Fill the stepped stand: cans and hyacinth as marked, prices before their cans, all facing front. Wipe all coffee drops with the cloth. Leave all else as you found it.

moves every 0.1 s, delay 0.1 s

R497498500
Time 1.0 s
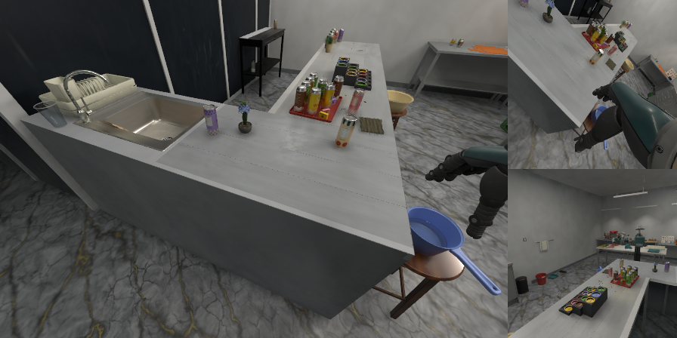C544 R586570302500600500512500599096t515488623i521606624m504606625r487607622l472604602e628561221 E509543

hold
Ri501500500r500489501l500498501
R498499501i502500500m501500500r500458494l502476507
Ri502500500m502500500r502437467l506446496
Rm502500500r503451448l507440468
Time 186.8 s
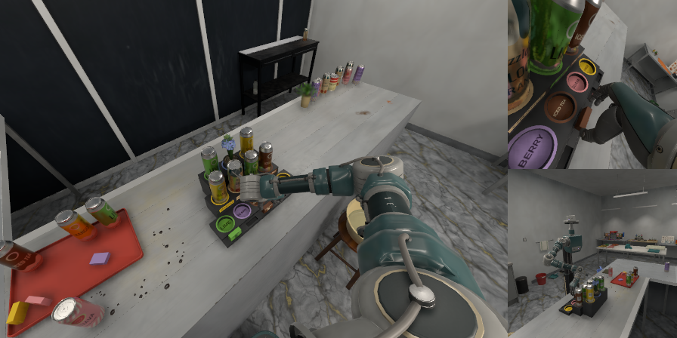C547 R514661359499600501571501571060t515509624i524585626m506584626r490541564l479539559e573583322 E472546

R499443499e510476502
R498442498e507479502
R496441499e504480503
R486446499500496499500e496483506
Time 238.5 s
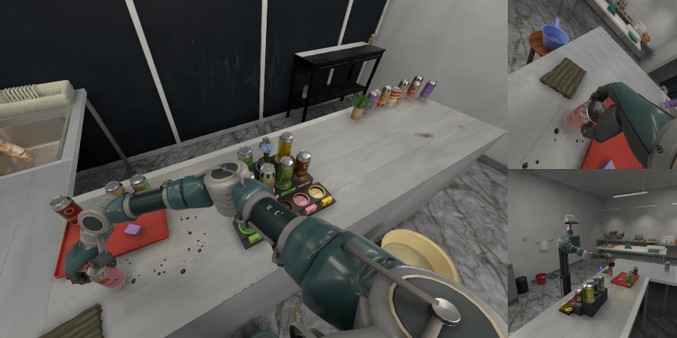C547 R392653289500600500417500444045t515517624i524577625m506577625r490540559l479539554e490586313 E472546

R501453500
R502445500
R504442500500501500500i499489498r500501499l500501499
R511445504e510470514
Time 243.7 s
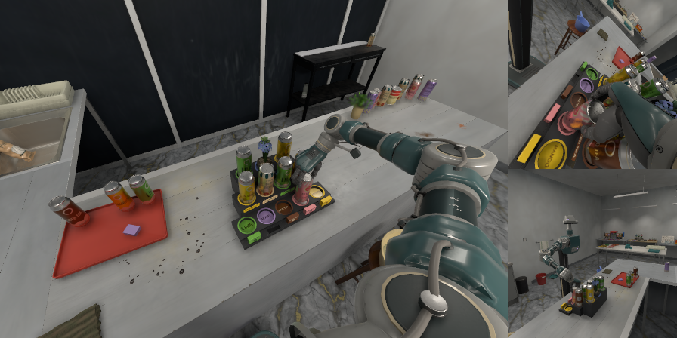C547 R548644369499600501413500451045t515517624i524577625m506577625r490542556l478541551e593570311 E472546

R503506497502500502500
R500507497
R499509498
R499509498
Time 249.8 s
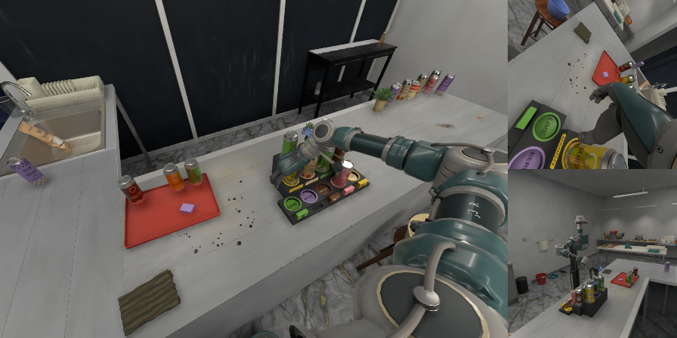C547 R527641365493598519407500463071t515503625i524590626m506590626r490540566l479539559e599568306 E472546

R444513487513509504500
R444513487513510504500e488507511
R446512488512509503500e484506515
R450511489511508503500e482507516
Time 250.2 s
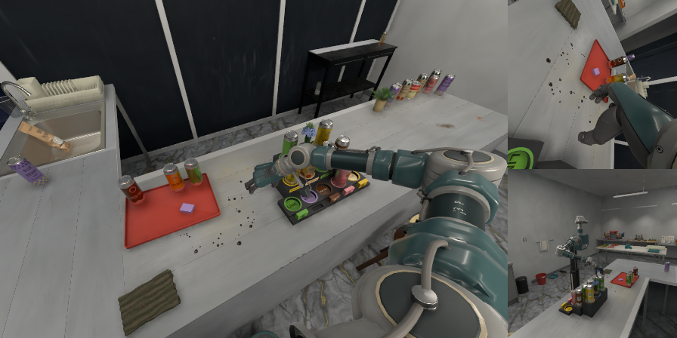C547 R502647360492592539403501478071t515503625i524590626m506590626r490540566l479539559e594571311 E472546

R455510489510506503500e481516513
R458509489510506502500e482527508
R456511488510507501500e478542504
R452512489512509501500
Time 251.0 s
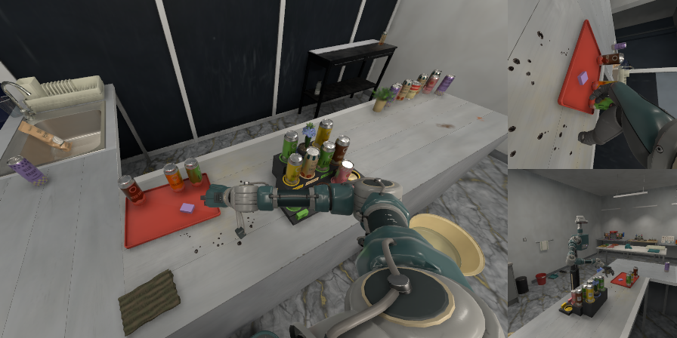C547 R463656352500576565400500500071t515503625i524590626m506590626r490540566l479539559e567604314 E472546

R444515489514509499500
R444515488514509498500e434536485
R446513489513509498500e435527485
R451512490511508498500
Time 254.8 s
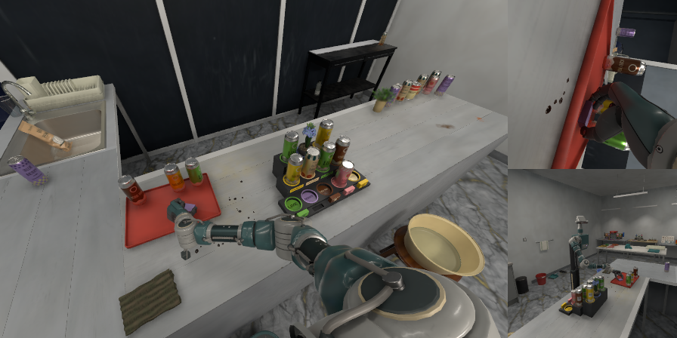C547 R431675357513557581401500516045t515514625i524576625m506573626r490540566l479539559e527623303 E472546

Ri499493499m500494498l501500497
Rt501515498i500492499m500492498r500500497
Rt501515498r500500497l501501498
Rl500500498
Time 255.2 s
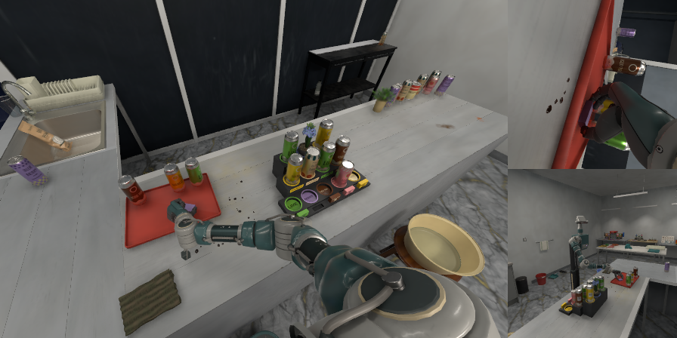C547 R431675357513557581401500516044t515515624i524576625m506573625r490540562l479539556e527623303 E472546

Ri499492499r500500497l500500498
hold
R500498500494502501500r500501497l500501498
R500496501487504503500
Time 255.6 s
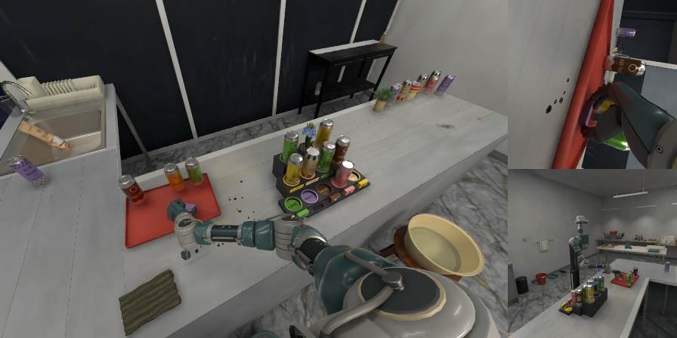C547 R431675357513557581401500516043t515515624i524575625m506573625r490540559l479540554e527623303 E472546

R499495501483506504500
R500495501482506504500r500501499l500501499e497490511
R500496501482506504500
R501496502482507505500
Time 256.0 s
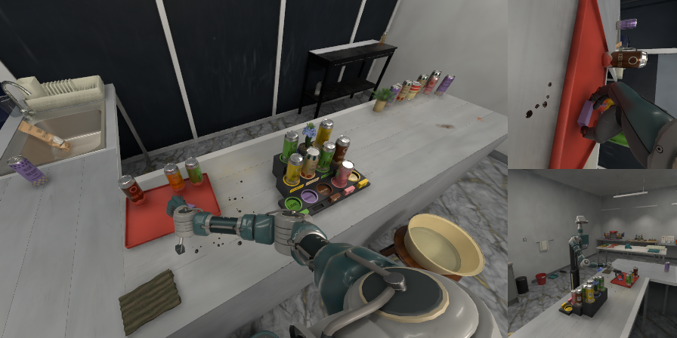C547 R431674357516576564403500524043t515515624i524575625m506573625r490541557l478541552e527619307 E472546

R500496502482507506500r500501499l500501499
R501496502483506506500
R501497503483506506500
R501497503483506506500
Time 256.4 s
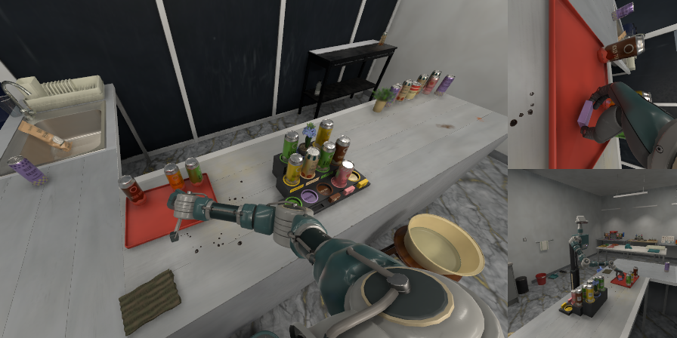C547 R431674357514588544405500532043t515515624i524575625m506573625r490542556l478542551e527617309 E472546

R501497503483506507500
R502498503483507508500
R502498503483507508500
R502498503484506508500
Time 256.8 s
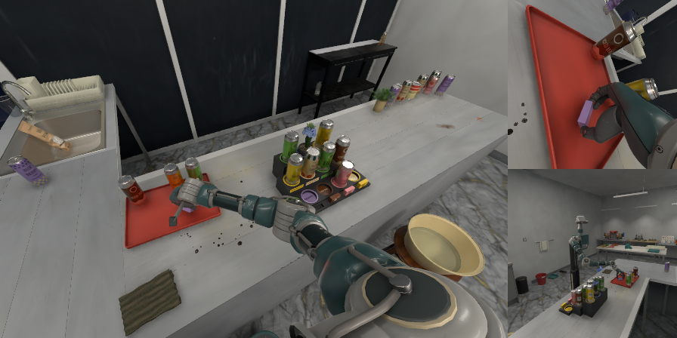C547 R431673358507598517409500541043t515515624i524575625m507573626r490542556l478542551e527615311 E472546

R502499503484506508500
R502499503484506509500
R502499503484507509500
R503499503485507510500
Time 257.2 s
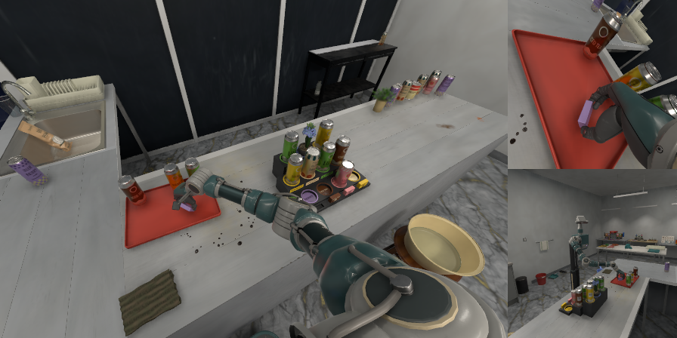C547 R432673359496600493413500549043t515515624i524575625m507573626r490542556l478542551e527615312 E472546

R503499503485506510500
R503500503485506510500
R503500502485506511500
R503501501486506511500
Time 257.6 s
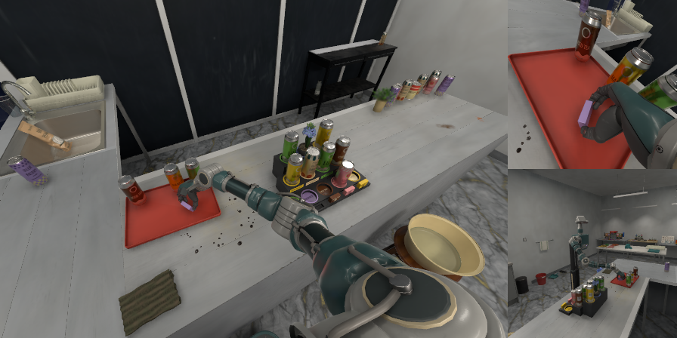C547 R432672360483595475417500556043t515515624i524575625m507573626r490542556l478542551e527615311 E472546

R503501501486506511500
R502501501486506511500
R502500501490505508500
hold
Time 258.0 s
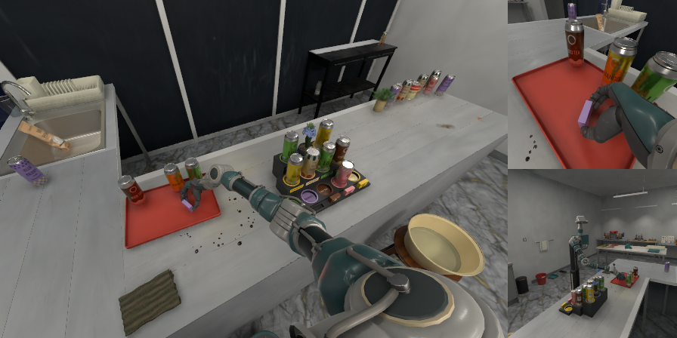C547 R433673361465583457423500564043t515515624i524575625m507573626r490542556l478542551e526617309 E472546

hold
hold
hold
R500502498
R500504498
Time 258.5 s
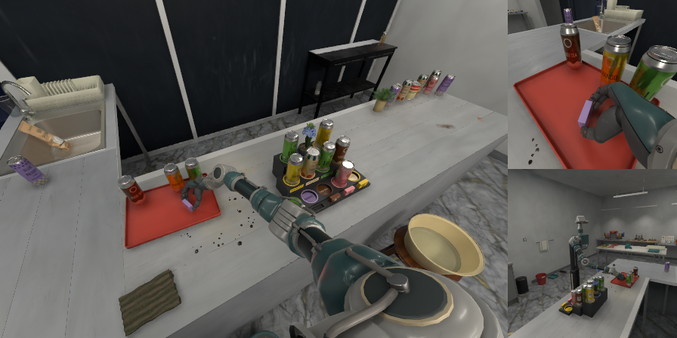C547 R433673361463582456424500564043t515515624i524575625m507573626r490542556l478542551e526617309 E472546

R499505498
R499503498
hold
R500501498
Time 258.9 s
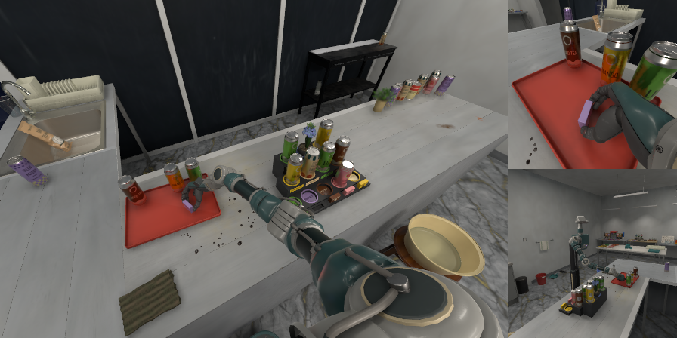C547 R433674361463582456424500564043t515515624i524575625m507573626r490542556l478542551e525617309 E472546

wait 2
R500502498
hold
R500503498
R500504498
hold
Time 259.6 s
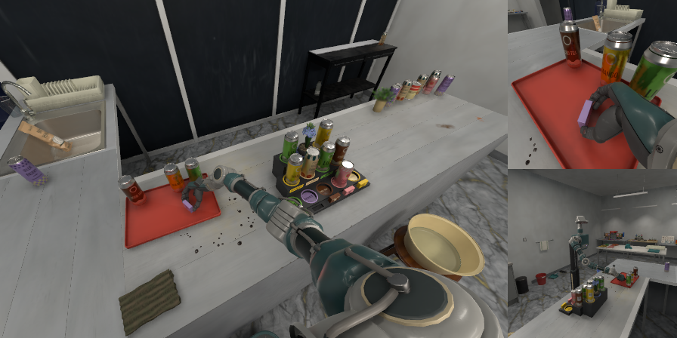C547 R433675361463582456424500565043t516515624i524575625m507572626r490542556l478542551e524617309 E472546

hold
Rt501511498i499494499m499494498r500501500
Rt500504500i500498500m500498500r500501500
Rt500499500i500501500m500501500r500499500
Ri500502500m500502500r500499500
Rt500499500i500502500m500503500
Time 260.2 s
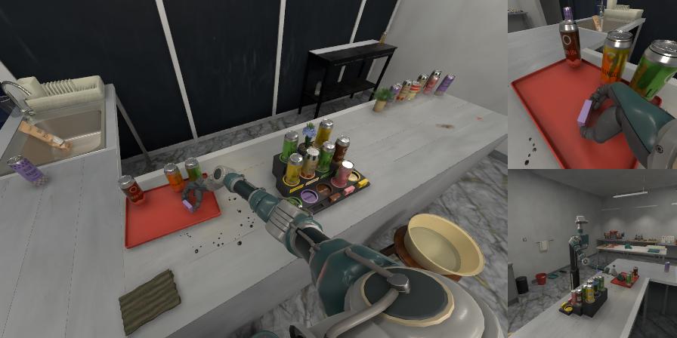C547 R433675361463582456424500565045t516514624i524576626m507572625r490543556l478542551e524617309 E472546

Rt500498500i500502500m500504501
Rt499496500i500504500m500508501r500500501l500499501
Rt499497500m500511501r500498503l501497503
Rt499500500m499511500r500499506l500499503
Rt500502500m499509500l501499505
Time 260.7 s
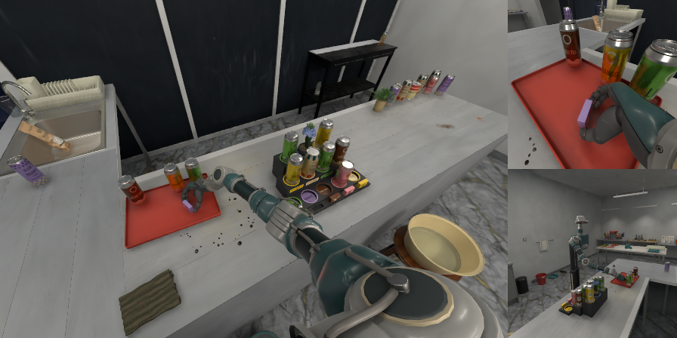C547 R433675361463582456424500565054t516510624i524581626m507577625r490541558l478541552e524617309 E472546

R501500499t500499500i500503500m499509500r500500503
R503493501t500497500i499504500m499509501r500500502l500500503
R506484505m499508501r500500502l500500502
R508475508i500502500m500500501r500500502
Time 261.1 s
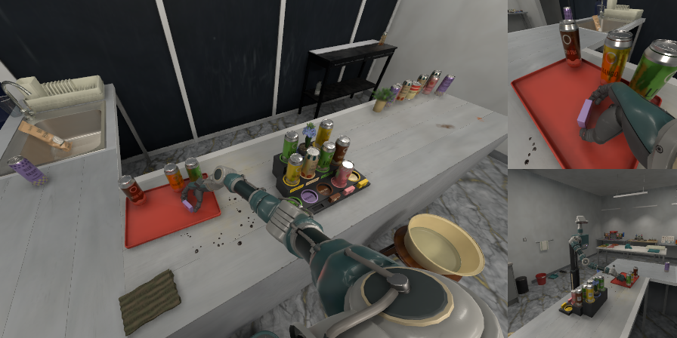C547 R433675361463582456424500565061t515510624i524584626m506589625r490541563l478540557e525617309 E472546

R509472509m500495500r500500502l500500501
R508475508l500500501e510490510
R506480506r500500501
R503489503l501499501
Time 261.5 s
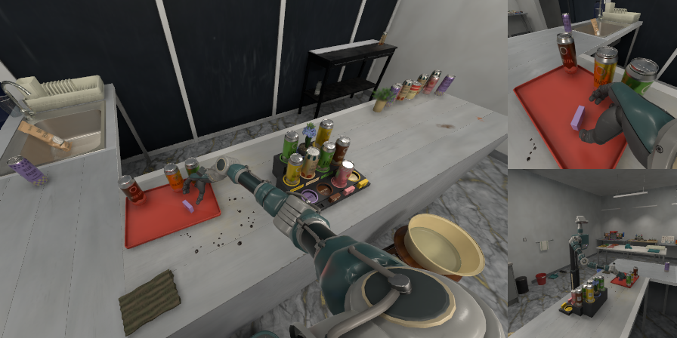C547 R437664366463582456424500565063t515508624i524585626m506586626r490541565l478540559e530613313 E472546

R501495500
hold
hold
hold
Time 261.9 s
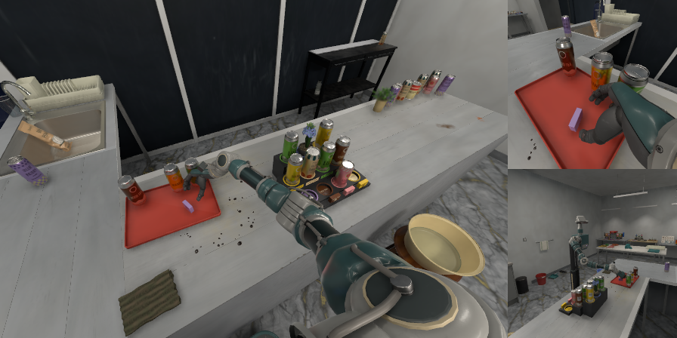C547 R438662366463582456424500564063t515508624i524585626m506586625r490540566l479539560e531613313 E472546

hold
R498499496506500496500
R497497494511500491500
R496496492514500488500m501499500
R496496493514500488500
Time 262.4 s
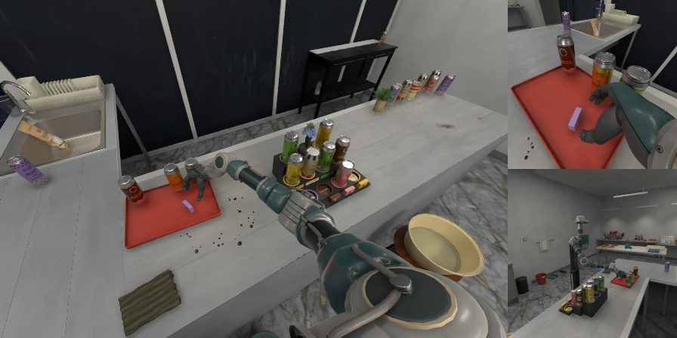C547 R437662366468587462423500564063t515508624i524585626m506586625r490540566l479539560e533613313 E472546

R495497493514500488500
R495498493513500488500
R495498493513500488500
R495498492513500488500
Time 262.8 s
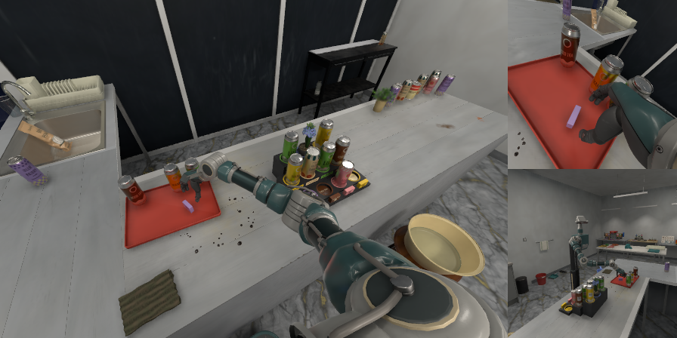C547 R436661364485597483424500565062t515508624i524585626m507585626r490540566l479539560e533612315 E472546

R494497490513500489500
R493497488511500491500
R491496486506500495500
R491496486502500498500
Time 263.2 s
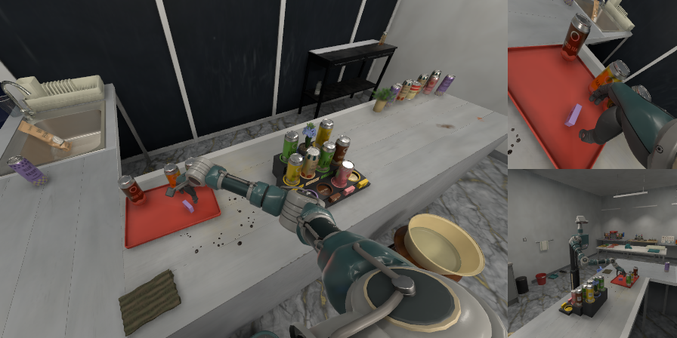C547 R435661362498600498424500565062t515508624i524585626m507585626r490540566l479539560e531612314 E472546

R494497490
hold
R499499498
hold
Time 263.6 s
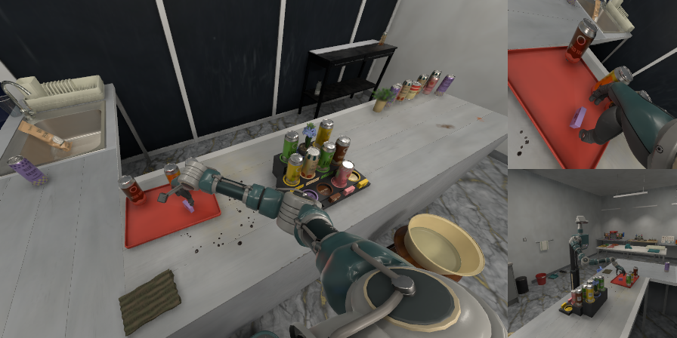C547 R433660358499600500424500565062t515508624i524585626m507585626r490540566l479539560e530612314 E472546

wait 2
R498506498501500499500t500496500i500504500m500504500
R497512499501499499500
R497516498
R499516499
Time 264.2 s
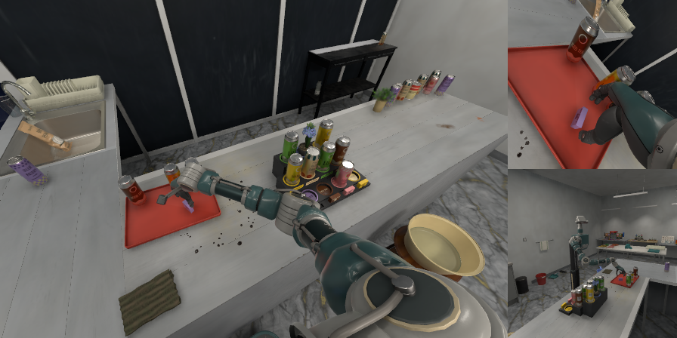C547 R432663358500600500423500564069t515505624i524589626m507589626r490540566l479539560e528613313 E472546

R500518498i500501500
R501519499
R500517499
R500512499
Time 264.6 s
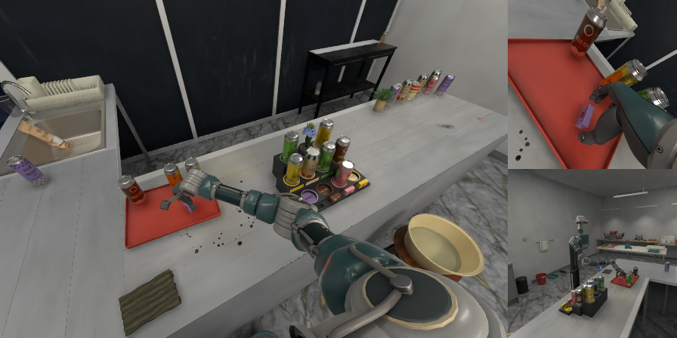C547 R432670358500600500423500564070t515504624i524590626m507589626r490540566l479539560e527615311 E472546

R500507498
hold
hold
Rt500503500i500498500m500497500
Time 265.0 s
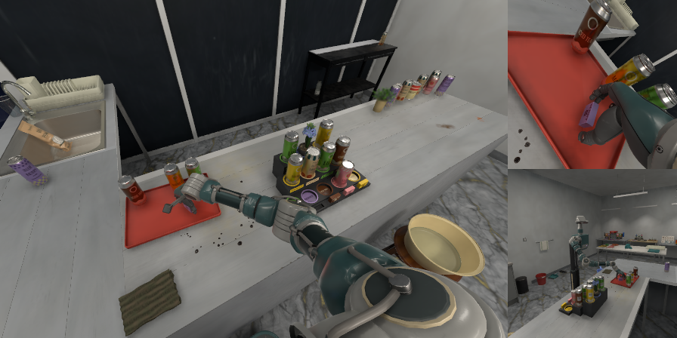C547 R432673358500600501423500564070t515504624i524590626m507589626r490540566l479539560e527616310 E472546

Rt500508500i500492500m500492500
Rt500512500i500489500m500488500
Rt500511500i500489500m500488500
Rt500510500i500490500m500495500
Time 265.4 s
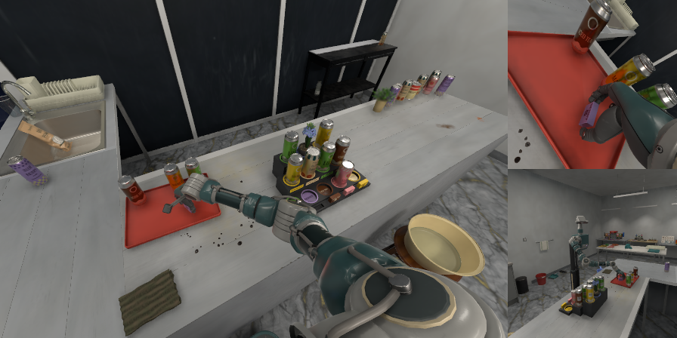C547 R432673358500600500423500564048t515515624i524579626m507578626r490540566l479539560e527616310 E472546

Rt500498500i500495500m500499500
Rt500501499i499499499m499497499
Rt501508499i499497499m499494498r500500499l500500498
Rt501515498i499495499m500493498r500500497
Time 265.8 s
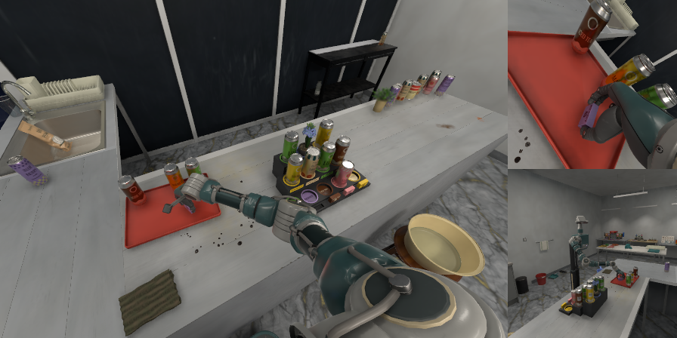C547 R432673358500600500423500564047t515514624i524576625m506576625r490540565l479539559e527616310 E472546

Rt501515498l501500497
Rt500515498i500493499m500492498r500500497
Rr500500497l501501497
hold
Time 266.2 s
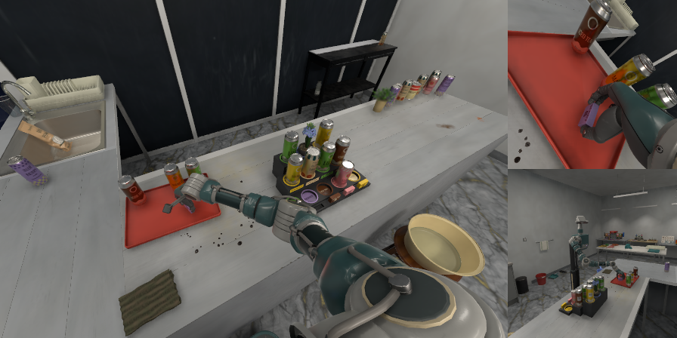C547 R432673358500600500423500564045t515515624i524576625m506576625r491540562l480539556e527616310 E472546

Rr499500497l500500498
Rl500500498
R500497499r500501497l500500498
R501487499e503494506
R504474499500499500500r500501498l500501499
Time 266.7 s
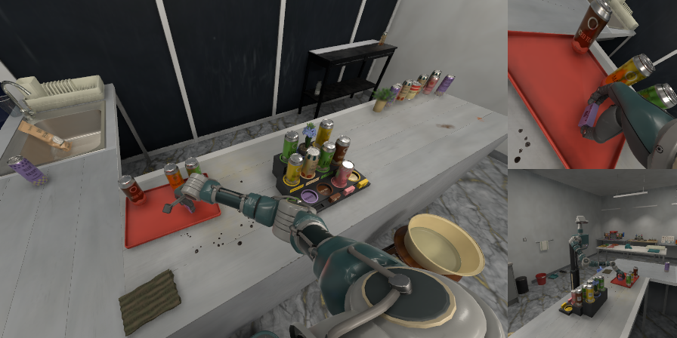C547 R432673358500600500423500564045t515515624i524576625m506576625r490540558l479540553e527616310 E472546

R516466499500495500500
R530467498500491500500
R545476498500488500500r499501499l500501499
R553487498500486500500
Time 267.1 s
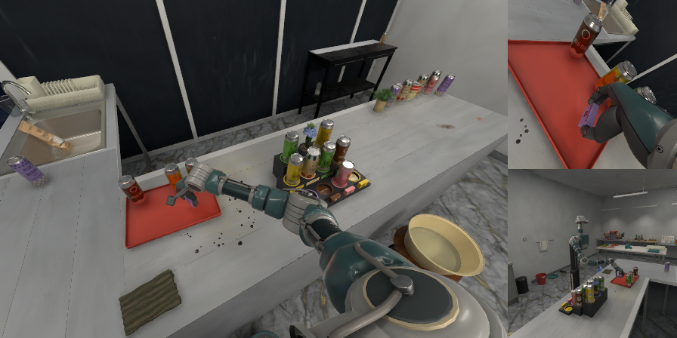C547 R441660358500600501418500557045t515515624i524576625m506576625r490541557l479541552e542611315 E472546

R557495498499485500500
R557499498499485500500
R557500497500485500500
R557499497500485500500
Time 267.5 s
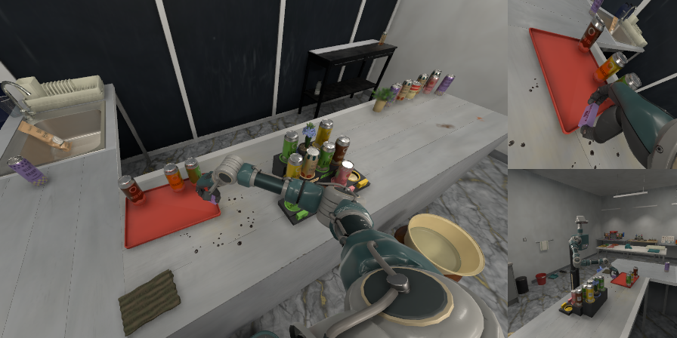C547 R463658358500600501408500539045t515515624i524576625m506576625r490542556l478541551e563606314 E472546

R557499498500486499500
R557500498499486499500
R557499498499485500500
R557499498500485500500
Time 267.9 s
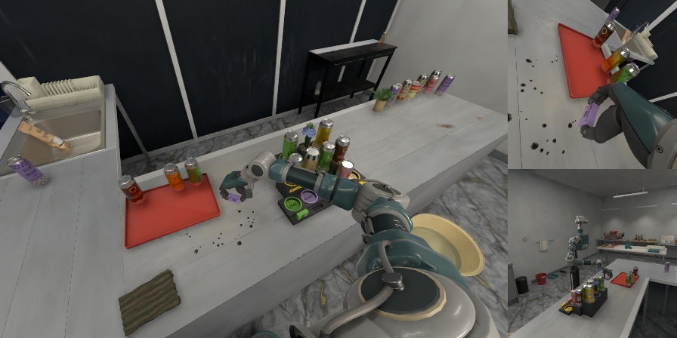C547 R487658358500600500402500520045t515515624i524576625m506576625r490542556l478541551e580598310 E472546

R557499498500485500500
R557500497500485500500
R557499497502485502500
R557500497505485503500
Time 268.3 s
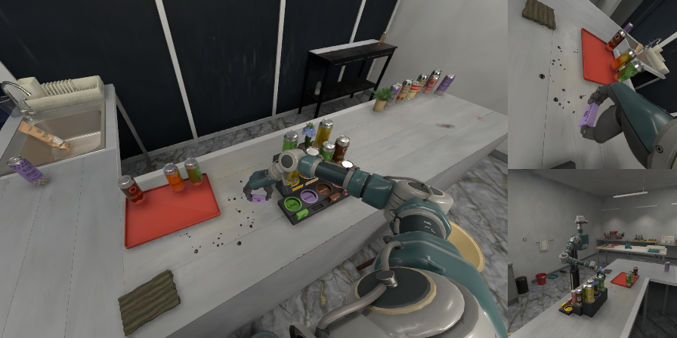C547 R507658359499600501400499502045t515515624i524576625m506576625r490542556l478541551e590592306 E472546

R558499497507485505500e525478484
R558500496508484505500e522478485
R558499496508484505500e519479486
R557500496509485505500
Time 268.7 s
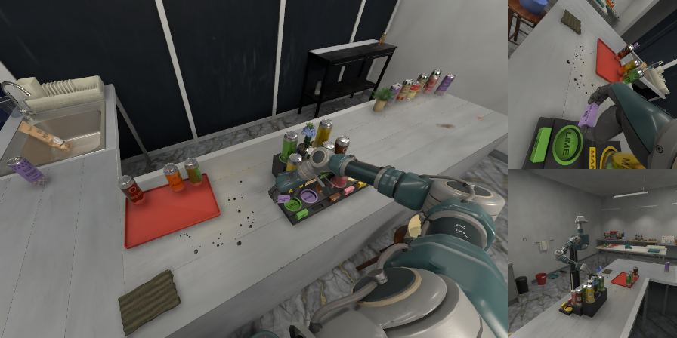C547 R533658359491599510403493477045t515515624i524576625m506576625r490542556l478541551e602581298 E472546

R557500497509485505500
R556501497509485504500
R551506497509486503500
R543512496508489502500
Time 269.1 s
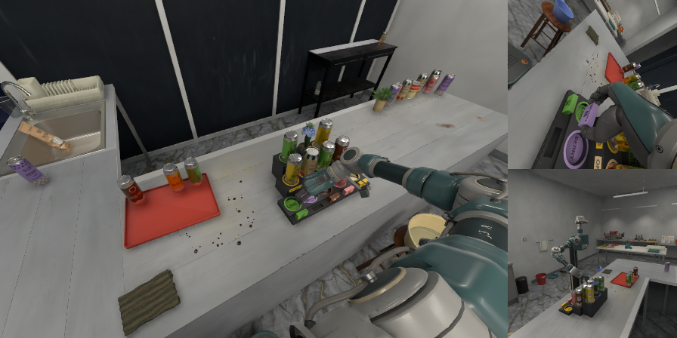C547 R556659359481596519410490457045t515515624i524576625m506576625r490542556l478541551e606575295 E472546

R528517496504493501500
R513518498
R502513499
hold
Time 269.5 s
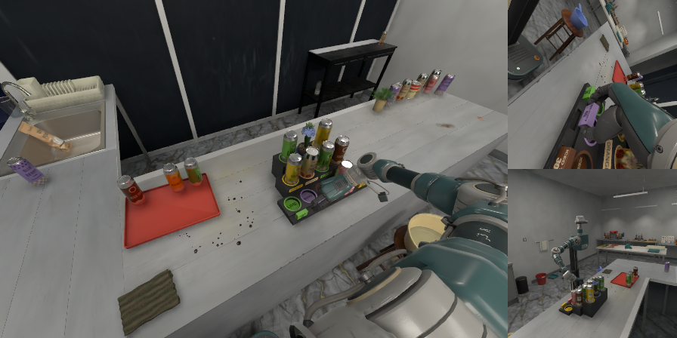C547 R566665359477595522414491449045t515515624i524576625m506576625r490542556l478541551e605580294 E472546

hold
hold
hold
R500499498
hold
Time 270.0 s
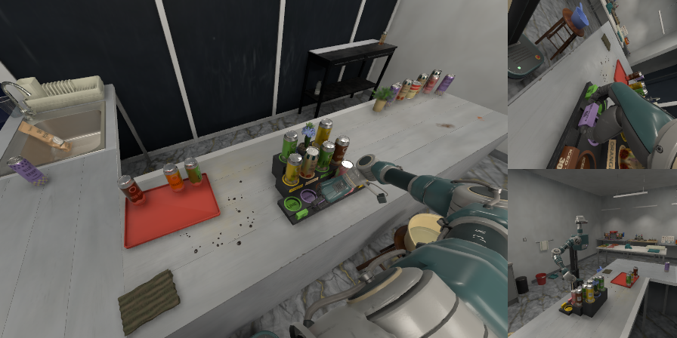C547 R566666359477595522414491449045t515515624i524576625m506576625r490542556l478541551e605580294 E472546

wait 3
R500498498
hold
hold
R499499498
hold
R499500498501500500500
R499505498502498500500
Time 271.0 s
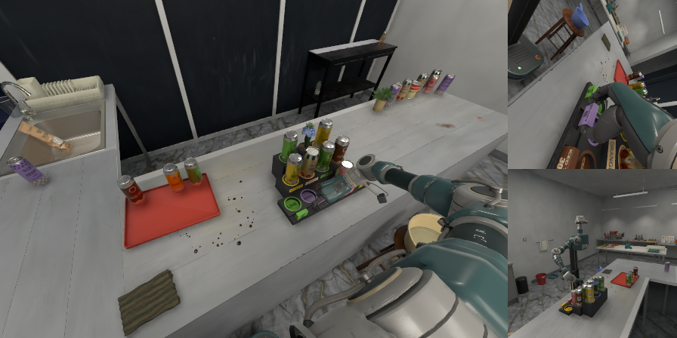C547 R566666359477595522414491449045t515515624i524576625m506576625r490542556l478541551e605580294 E472546

R499509498502497500500
R499509498502498500500
R499506498
R501503499501500499500
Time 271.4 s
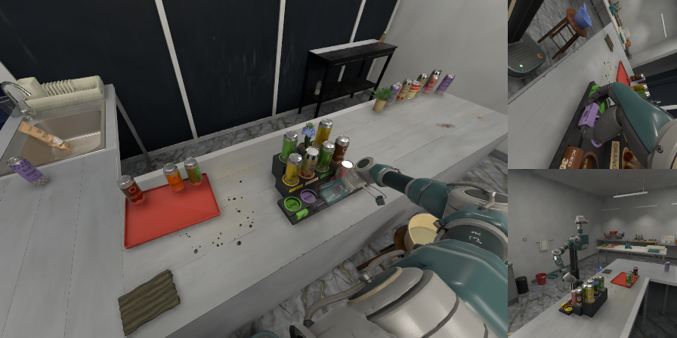C547 R566670359476594524416492447045t515515624i524576625m506576625r490542556l478541551e604583294 E472546

R502501500501501498500
R500500499502502495500
R498500498502502492500
R498499497497501491500
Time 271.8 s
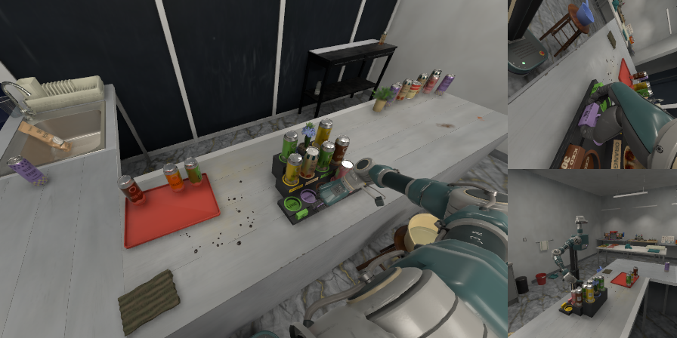C547 R567670359483595526414499448045t515516624i524576625m506576625r490542556l478541551e605581294 E472546

R498499499492501493500
R498499501488501494500
R497501502487500493500
R496501502487500493500t502515498i498493499m500492499r500501500
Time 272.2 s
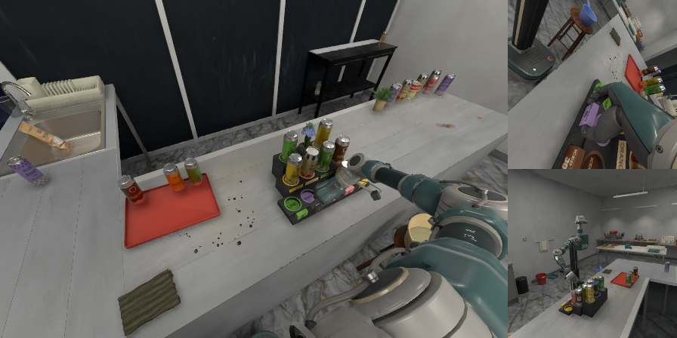C547 R566671359493599512414500449045t514516624i524575625m506576625r490542556l478541551e601585298 E472546

R496501502488500493500
R497501501
R497502500497500498500
hold
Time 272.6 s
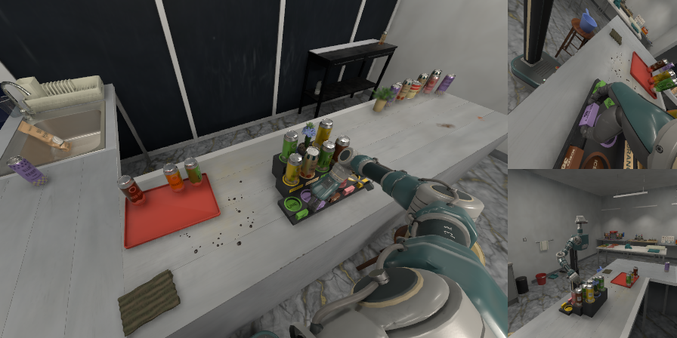C547 R566672360499600501414500449045t515516624i523575625m506576626r490543556l478542551e595590302 E472546

R499501499
R499500499
hold
hold
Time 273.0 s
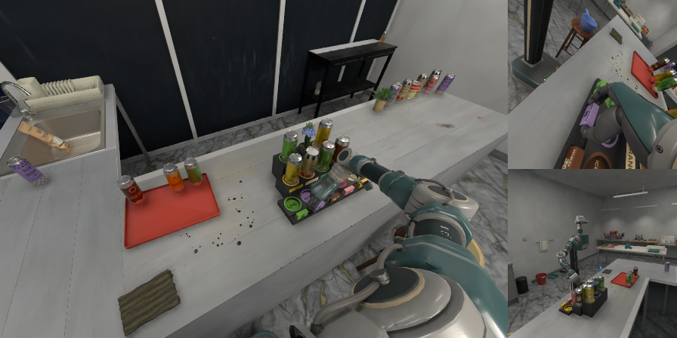C547 R565672360499600501414500449045t515516624i523575625m506575626r490543556l478542551e594590302 E472546

hold
Rt501507499i499497500m500496499
Rt499500500i500499500m500499500
Rt500499500i500501500m500501500
Rt500499500i500502500m500502500
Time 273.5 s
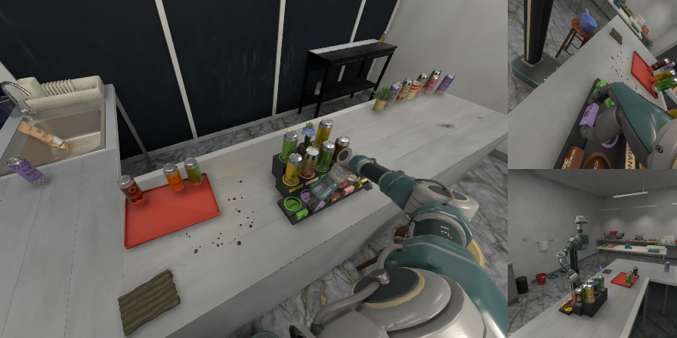C547 R565672360499600501414500449047t515514624i524576625m506576626r490543556l478542551e594590302 E472546

Rt500499500i500503500m500503500
Rt500498500i500503500m500503500
Rt500497500
Rt500499500i500502500m500503500r500498502l500499502
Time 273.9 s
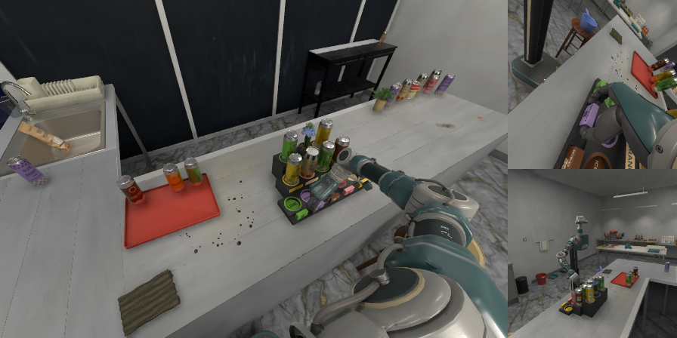C547 R565672360499600501414500449053t515512624i524579625m506580626r490543556l478542551e594590302 E472546

Rr500499504l501497503
Rr500497505l501498505
R500493498t500498500i500503500m500503499r500499506
R502483497
